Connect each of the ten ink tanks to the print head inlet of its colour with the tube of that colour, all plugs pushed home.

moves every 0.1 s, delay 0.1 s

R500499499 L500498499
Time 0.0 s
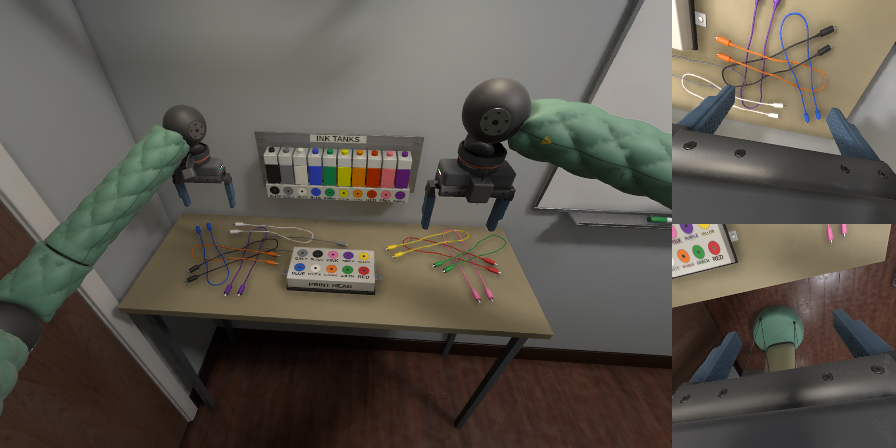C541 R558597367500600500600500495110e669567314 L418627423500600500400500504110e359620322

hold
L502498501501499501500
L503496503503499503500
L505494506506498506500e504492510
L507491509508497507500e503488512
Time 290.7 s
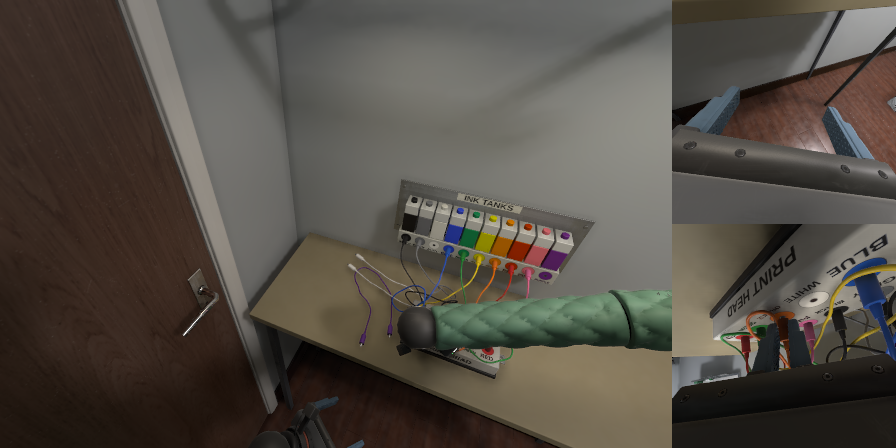C540 R577688366559572536448500585012e657600319 L509715325574550545552500415100e392673200

hold
hold
R500506498
R500507498
hold
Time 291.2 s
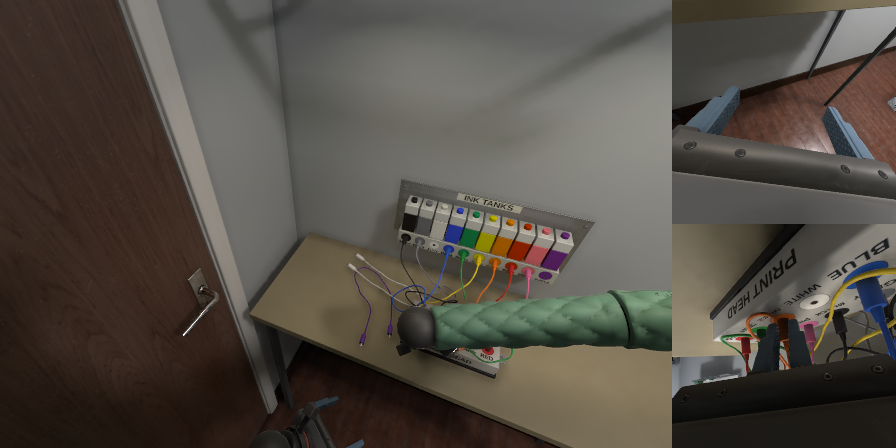C540 R577688366559572536448500585012e656600319 L509715325574550545552500415100e392673200

hold
R500502498499500501500
R500499498500500500500
hold
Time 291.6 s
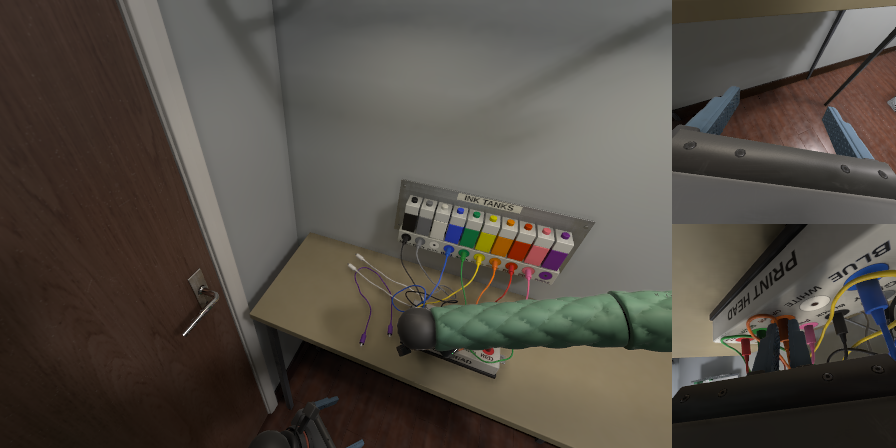C541 R577688366559572536448501585012e656600318 L509715325574550545552500415100e392673200

R500498498500500500514
hold
hold
hold
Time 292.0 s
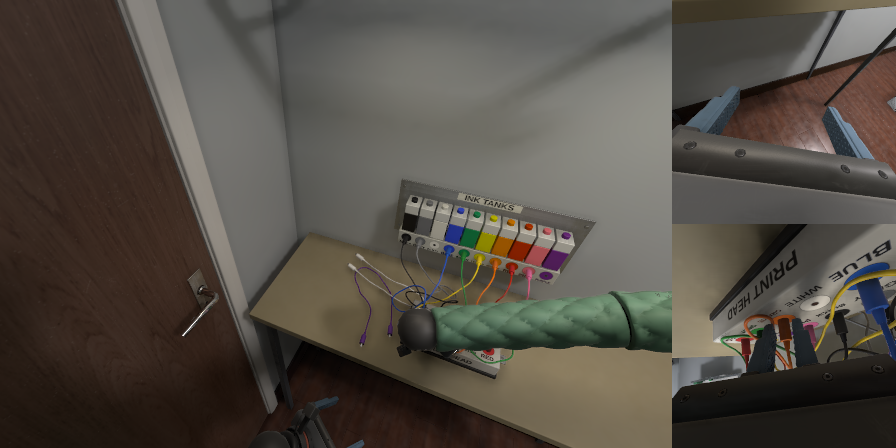C541 R577688366559572536448500585026e657600318 L509714324574550545552500415100e392673199

R499498499
R495492497
R491484495
R489478496500501500500
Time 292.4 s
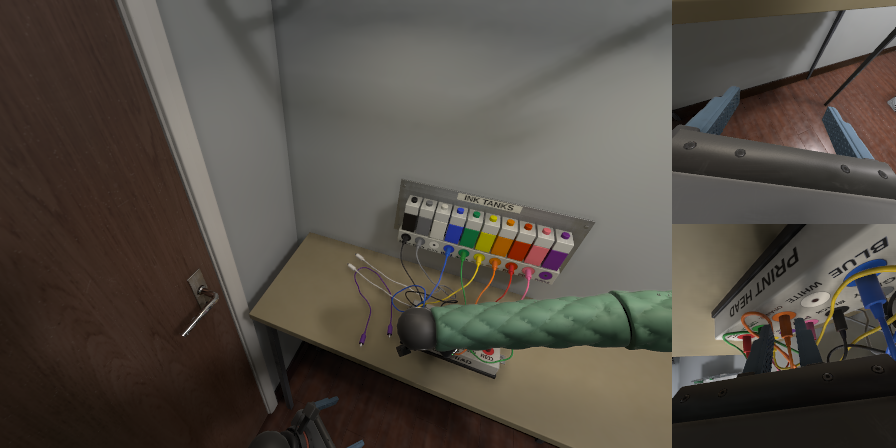C541 R575685365559572536448500585026e656599318 L508714324574550545552500415100e392673200

R489473498499503501500
R486470503497508505500
R483468509495514509500
R479470518495519513500e490488516
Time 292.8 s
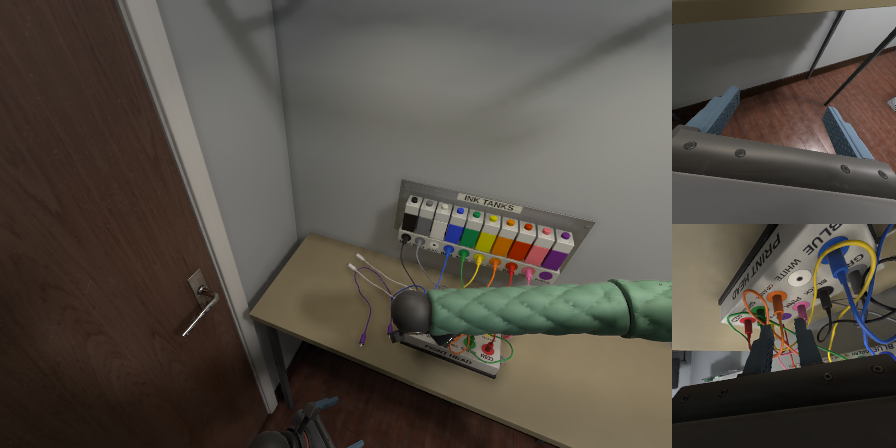C541 R570673366557578526458501591026e655598321 L509714324574550545552500415100e392673200

R476474525495521515500e486474526
R474479531496521515500e484474527
R474484534497521515500e485491518
R473489536499521516500e485504512
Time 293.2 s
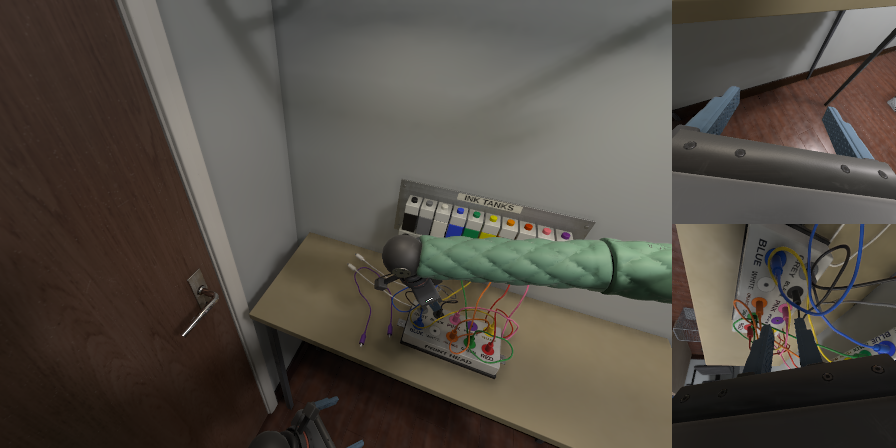C541 R560665379544590505487500599026e650590330 L509715324574550545552500415100e392673199

R474493537500521517500e485510509
R474497538501521516500e485513508
R474499540502522516500e483515508
R474504540504521516500e484517506
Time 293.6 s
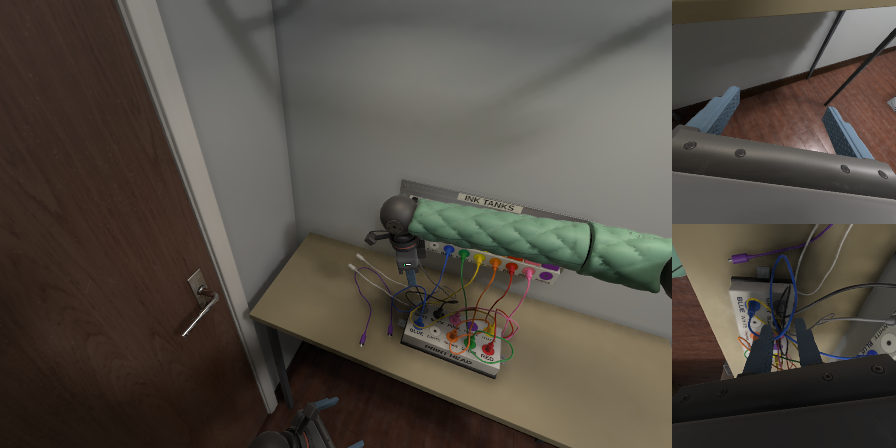C541 R549663396521598495520501598026e643594333 L509714324574550545552500415100e392673199

R474506541506521516500e483521504
R474510542507521515500e480529502
R476512541508521514500
R477516541510521514500
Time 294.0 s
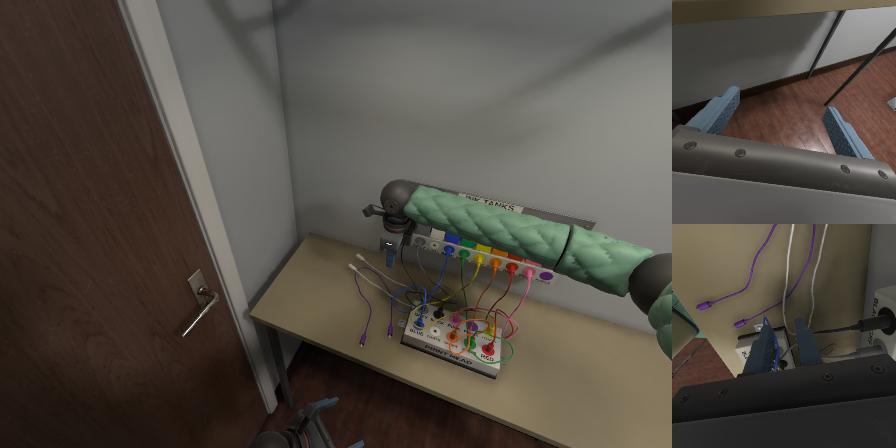C541 R538667414498600500549501587026e637604334 L509714324574550545552500415100e392673199

R478518540511521513500
R479521539511521512500
R480524538512521511500
R483526532513519510500
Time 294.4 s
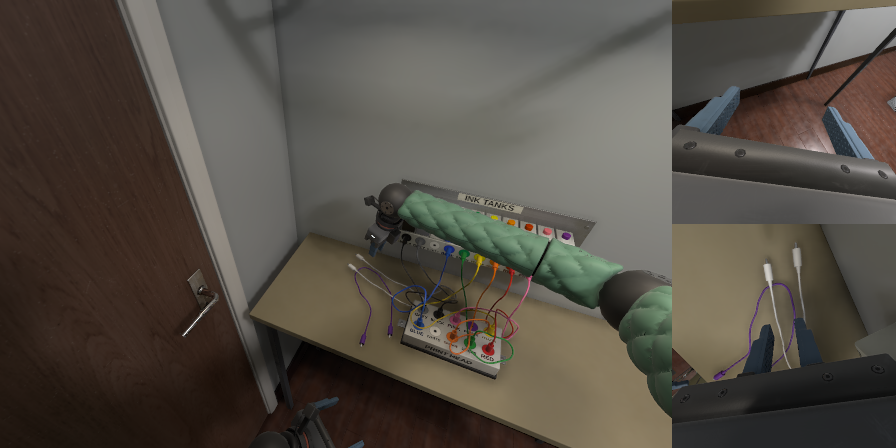C541 R529676431483597518573501568026e629614333 L509714324574550545552500415100e392673199

R486525527512518508500
R490523520511515506500e485520496
R493519514509511504500
R497515508507508503500
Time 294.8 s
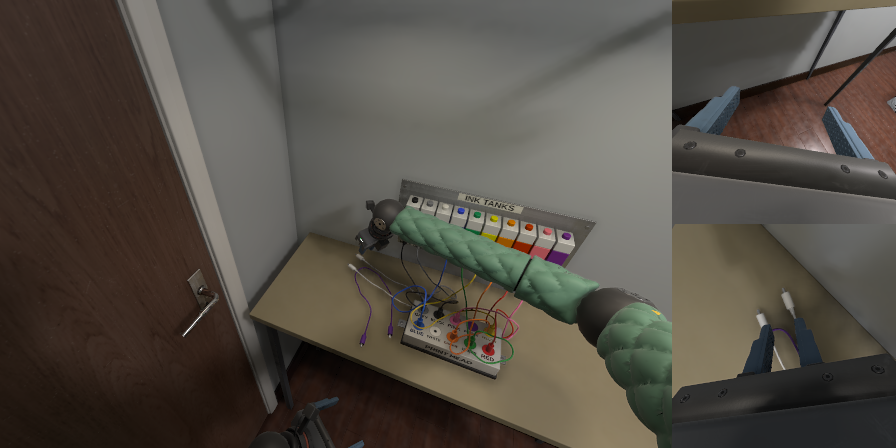C541 R525686441479591536587500550026e624623331 L509715324574550545552500415100e392673199

R498510503505505502500
hold
R500501499501501500500
hold
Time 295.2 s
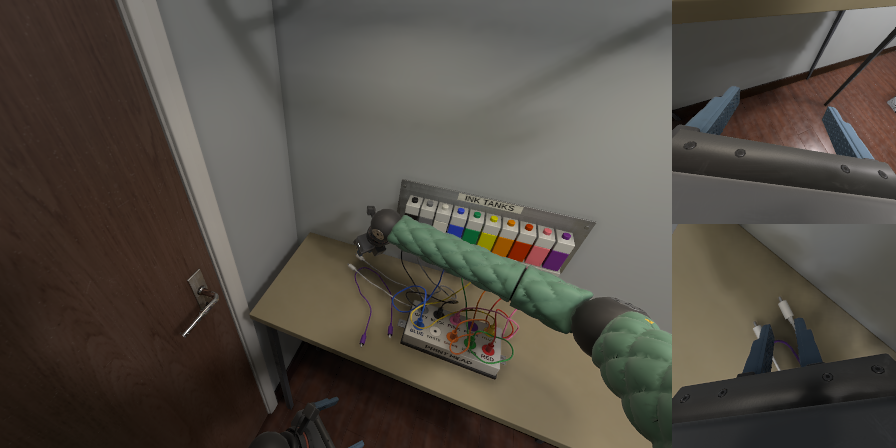C541 R524689442479589541589500545026e623625330 L509715324574550545552500415100e392673199

hold
R498503503501499500500
R497508507502499500500
R496513508502499501500
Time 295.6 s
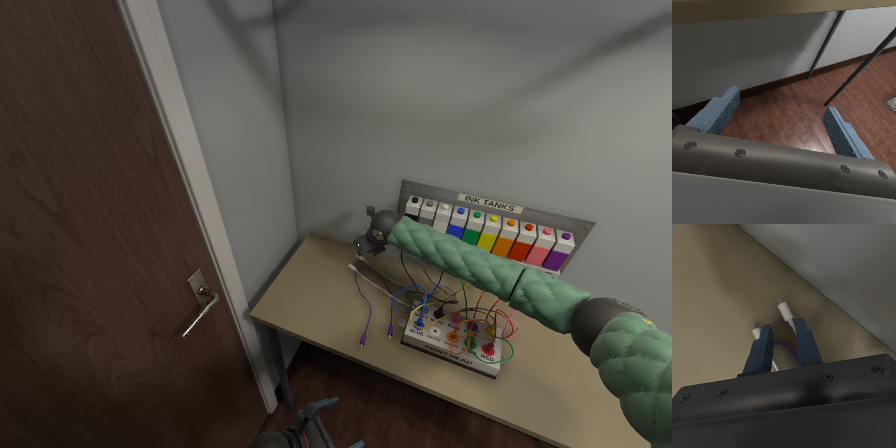C541 R524691444479589541589499546026e622626330 L509715324574550545552500415100e392673199

R496515508503499501500
R497516507503499501500
R497514505
R499511502501500501500
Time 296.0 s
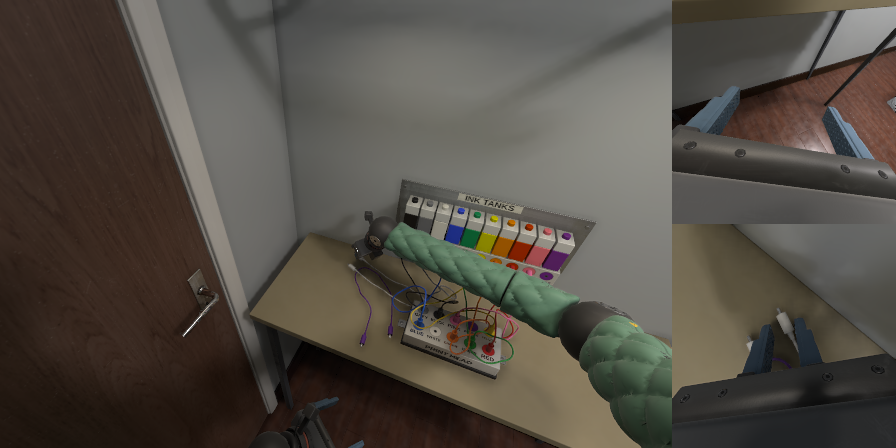C541 R522698447477587544588499547026e618629330 L509715324574550545552500415100e392673199

R500509500
R500506500
R499502500
hold
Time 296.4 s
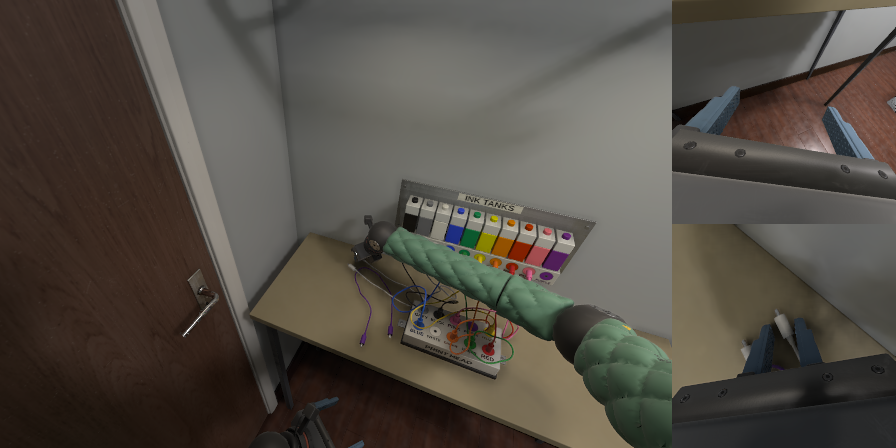C541 R522702448477587544588500547026e617631329 L509715324574550545552500415100e392673199

R500499499
R500499499500500500474
hold
hold
hold
